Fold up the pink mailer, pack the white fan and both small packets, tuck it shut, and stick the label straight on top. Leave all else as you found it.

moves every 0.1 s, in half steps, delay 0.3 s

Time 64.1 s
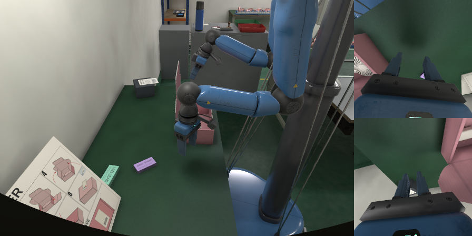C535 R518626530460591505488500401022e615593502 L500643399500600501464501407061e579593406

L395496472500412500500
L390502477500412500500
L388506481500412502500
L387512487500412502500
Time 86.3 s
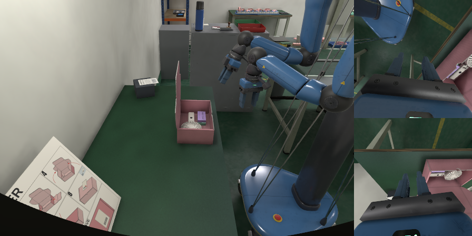C535 R556626516460592494515500401022e657593515 L580636471500600500402500479049e633593413

hold
R459476492474530488505 L459492475518510487497
R419450485447558478509 L422482452536520477500
R403442487440564470500 L408476441542518480500
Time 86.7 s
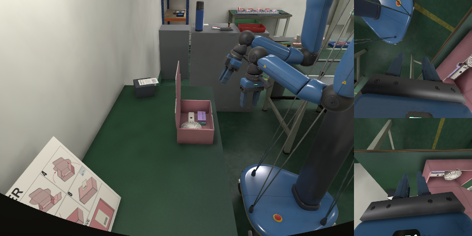C535 R556626516461592493512497401022e657593515 L580636470502600502402502480049e633593413

R407448488442562467510 L408472441540516488500
R409446488445562463500 L410464442539512498497
R411440486446562459504 L414456442538508506496
R413436485448560454500 L418452443535504511500
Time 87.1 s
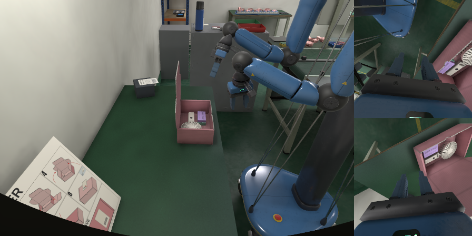C535 R538615513471591471467462413032e628592518 L562631459516595528402518495046e625593413

R416436481451558448504 L416450444532502513500
R419438473454556444500 L411450446528502514500
R423440464457552441500 L409450447526502514496
R429440449457550435500 L407450449522500514500
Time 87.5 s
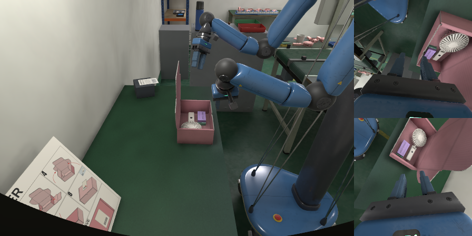C535 R516600509485581444417459463040e601583525 L541619445511583555401511505042e613590410

R440442442461546435500 L407450449518500513500
R466464460476530460500 L405456449514500512500
R490488486 L403466449510498512500
R502498498498502500500 L405492445507498507500
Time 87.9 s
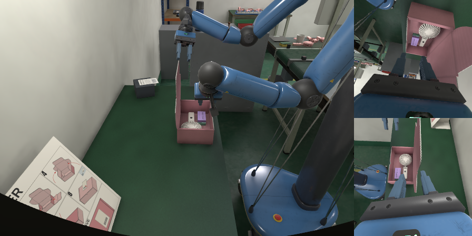C535 R502588499496566425400498503040e582568528 L520609434504574567400500507038e597584404

L413518446503498505500
L445520465
L479510489
hold
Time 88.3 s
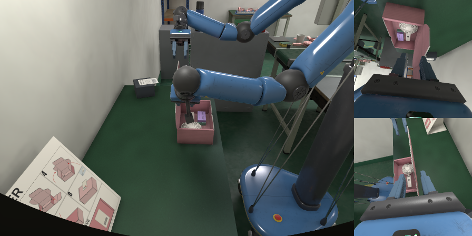C535 R502587498496564423400500505040e580567528 L500608423501570572400495506038e579572397

hold
L504498501
hold
hold
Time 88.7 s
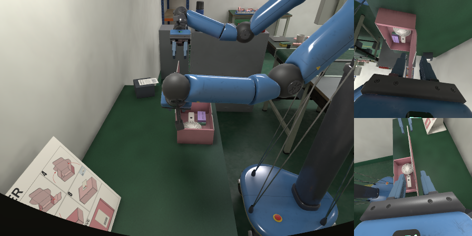C535 R501587498496564424400500505040e580567528 L499609422500570571400495505038e577570396

R500500500
hold
hold
R505512483
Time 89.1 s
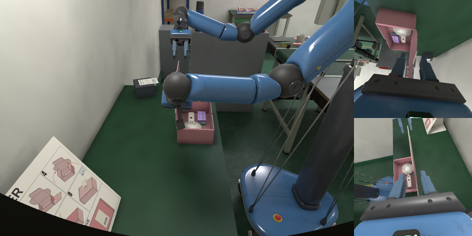C535 R501588498496564424400500505040e580567528 L499609422500571571400495505038e578570396

R504526464500502500496
R502532458
R500528464
R499516478
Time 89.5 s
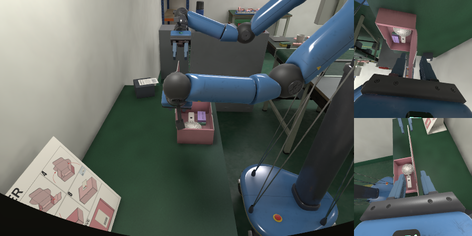C535 R502591493495564424400500506040e582569526 L499609422500571571400495505038e578570396

hold
hold
R502500502500500500464
hold
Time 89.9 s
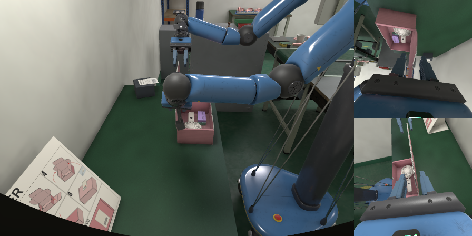C535 R502594489495564424400500506036e583570524 L499609422500571571400495505038e578570396

hold
hold
hold
hold
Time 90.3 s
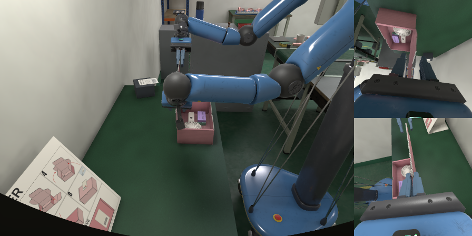C535 R502594490495564424400500506002e583570524 L499609422500571571400495505038e578570396

R523504497502500527500
R545508497502500555500
R559516495503500571500
R562524493503500583500
R557532495504500592500
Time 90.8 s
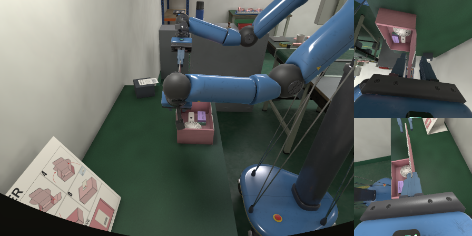C535 R505595489486564424401486506002e593578523 L499609422500571571400495505038e578570396

R541536494505500588500
R527536494504500580500
R519536495505498574500
R511534496504500567500
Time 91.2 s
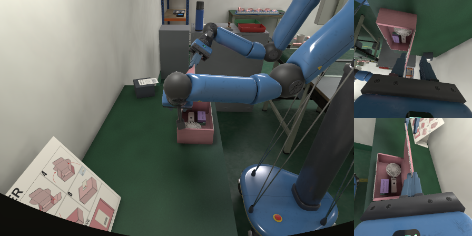C535 R519599489446542426435424504002e627592519 L500608422500570571400495505038e578570396

R505532497505500561500
R500532498505500559500
R496532497503500559500
R490530498503500559500
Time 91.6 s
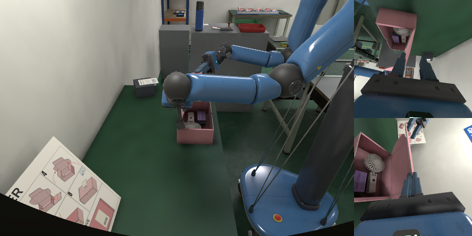C535 R522605488432510427484401501002e640594517 L499609422500571571400495505038e578570396

R488530498505500557500
R488526498505500549500
R492518499503500531500
R496506499501500504500
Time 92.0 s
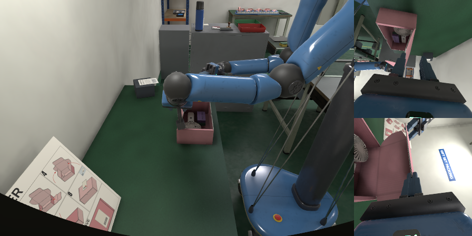C535 R521611488435480427531405499002e632593518 L499609422500571571400495505038e578570396

R498492498501500470500
R500482498498500445500
R502476498498500437518
R496474497498500437500
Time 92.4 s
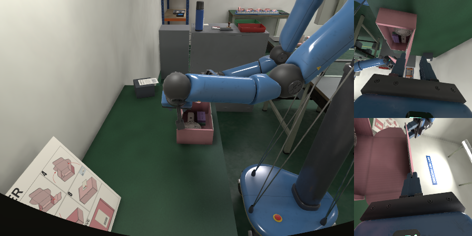C535 R519612488437474427540408498002e629593518 L499609422500571571400495505038e578570396

R490474498497500439500
R488474500495500441500
R488474500496500447528
R490478502499500457500
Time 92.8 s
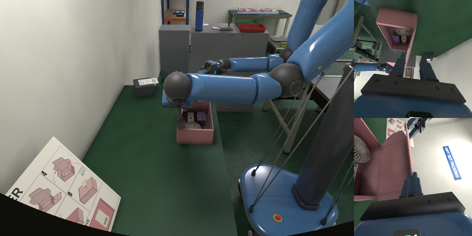C535 R519606488431504427494400500002e637593517 L500608422500571571400495505038e578570396

R499484508498500471503
R511484518498500484500
R521482536507496497500
R524480554522486514500
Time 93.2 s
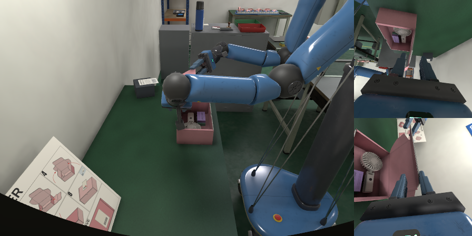C535 R517601489438528427457410502036e632593518 L499609422500571571400495505038e578570396

R513482561540472530500
R492490551554458545500
R477500541560448554500
R472506534560444554500
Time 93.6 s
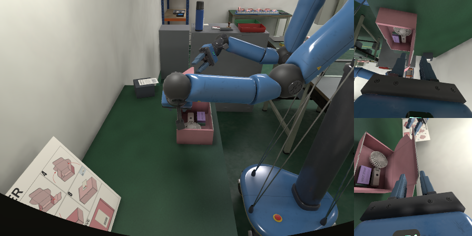C535 R521598498441534426461408489036e630593520 L499609422500571571400495505038e578570396

R472508534557442553500
R473508532552438555500
R475510529550434554500
R476514527546432554500
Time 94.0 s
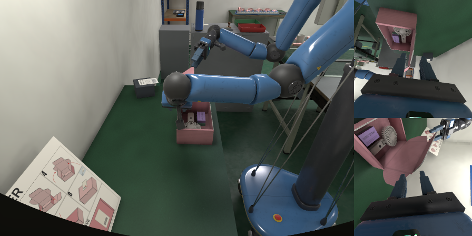C535 R517598507455547424511419443036e614588526 L499609422500571571400495505038e578570396

R475516520540428553500
R476520512536426552500
R475526502532424554500
R475534492528420553500
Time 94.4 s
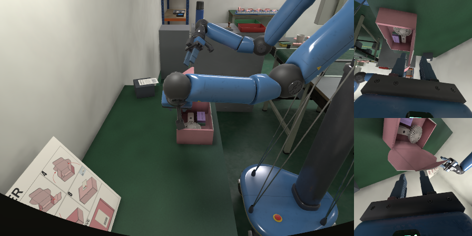C535 R510602514475561425575463445036e599581531 L499609422500571571400495505038e578570396

R481528489520438540500
R493512495509470518500
R500502500
hold
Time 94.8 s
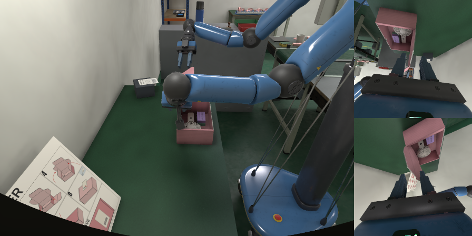C535 R505607513490569428599501487036e587572532 L499609422500571571400495505038e578570396

hold
R494532489 L497530506
R487566478500500502497 L496564512500500500496
R488578476 L496576516
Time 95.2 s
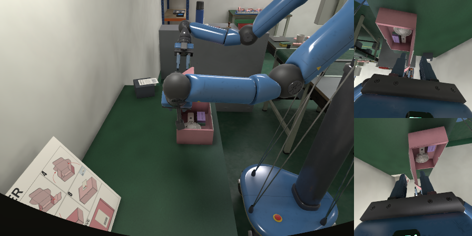C535 R505608513492571430600505494036e586572532 L499609422500571571400495505038e578570396

R491570480 L496570516
R498544490502502500500 L498542512
R501514496 L501512504
hold
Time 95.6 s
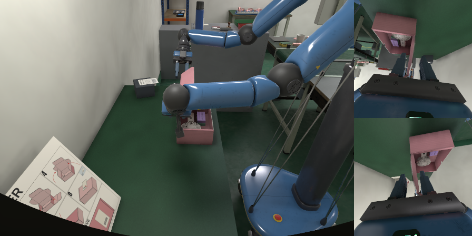C535 R502624508492570429600505495033e584570531 L498624425500570571400495505034e576569397

R502498500500500500467 L502498498500500500466
L500500500
hold
hold
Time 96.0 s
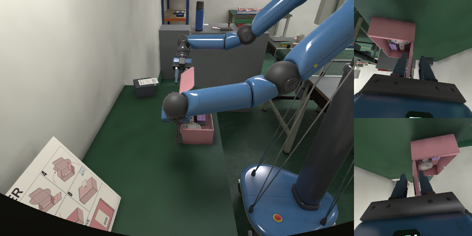C535 R503625507492571430600506494019e584570530 L499625426500570571400495505020e576569398

hold
hold
R508502499499520504500 L508504501500480502500
R519504497497540506500 L518506501501460504500
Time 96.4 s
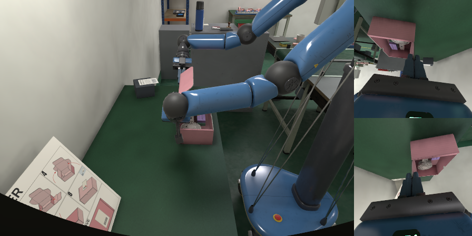C535 R503625508492571430600505494006e584570530 L498625426500570571400495506006e575568397

R531508493497554508500 L532508505505448509500
R532510489494560511500 L535510507506440511500
R533510485494564511500 L535512511509434509500
R530510476491576509500 L531512521509424507500
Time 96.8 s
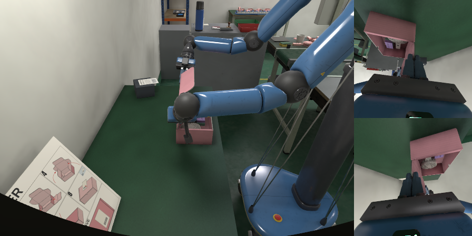C535 R506626507472569433595509469006e600582527 L502626426480569570402491481006e592581400

R529510472489584506500 L531512525512416504500
R523508471490574502500 L524510526512424502500
R510506473490562500500 L512506524508438499500
R504504476490554498500 L507504523509446497500
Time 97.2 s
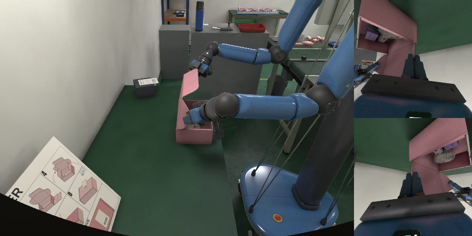C535 R513627503435562456563511423006e630593518 L509627429441562551429490431006e623592407

R504504476490550498500 L505504523509448497500
R502504476492550499500 L503504523509450497500
R500504476492550499500 L502504525508450499500
R500504476492550501500 L500504524506450499500
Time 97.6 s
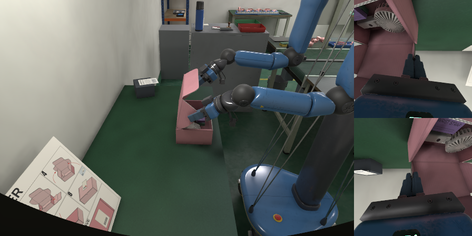C535 R515627498422560484524505403006e641594516 L512627433425561525465496406006e636594408

R504510484494536513500 L505510517506462511500
R513520492497518530500 L511520506506482529500
R519524497500504536500 L518524501503496535500
R518522499501498531500 L518522499501500533500
